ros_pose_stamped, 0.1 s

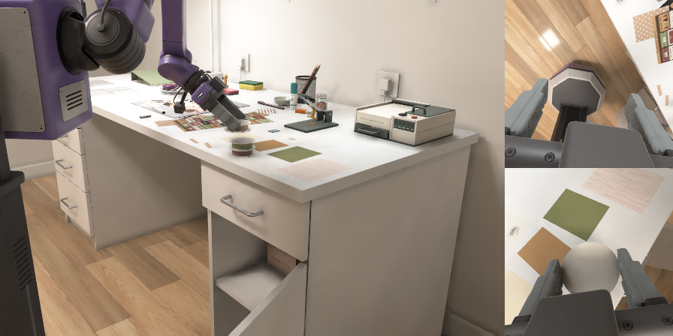R 354 -439 838, -4 -74 -67, -100 5 0, 67. L 573 -15 1057, 0 0 -100, 0 -100 0, 94. Camera -826 -598 1124, 94 9 -33, 10 -99 0
right_pose: {position: {x: 0.3541, y: -0.4391, z: 0.8376}, orientation: {x: 0.628, y: -0.663, z: 0.280, w: 0.295}}
right_gripper: {position: 0.0668}
left_pose: {position: {x: 0.5733, y: -0.0150, z: 1.0567}, orientation: {x: -1.000, y: 0.000, z: 0.000, w: 0.000}}
left_gripper: {position: 0.0940}

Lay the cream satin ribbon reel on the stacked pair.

right_pose: {position: {x: 0.3540, y: -0.4469, z: 0.8246}, orientation: {x: 0.629, y: -0.663, z: 0.280, w: 0.295}}
right_gripper: {position: 0.0650}
